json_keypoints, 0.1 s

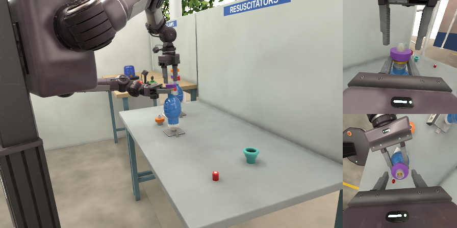R 579 51 994, 0 -1 -100, 98 17 0, 64. L 578 53 942, 37 -93 0, -93 -37 0, 39. Base. Camera -222 -836 1172, 64 72 -28, 73 -68 -6
{"right": {"points": [579.0, 51.6, 1113.8, 537.7, 43.7, 993.8, 620.7, 58.3, 993.9]}, "left": {"points": [533.9, 164.7, 941.7, 550.5, 42.3, 941.6, 605.6, 64.0, 941.5]}, "base": [0.0, 0.0, 0.000]}

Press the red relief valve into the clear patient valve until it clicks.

{"right": {"points": [579.2, 28.5, 1130.9, 550.0, 28.9, 1010.9, 608.1, 33.4, 1010.9]}, "left": {"points": [533.3, 164.8, 941.8, 554.7, 44.2, 941.8, 600.8, 62.6, 941.7]}}
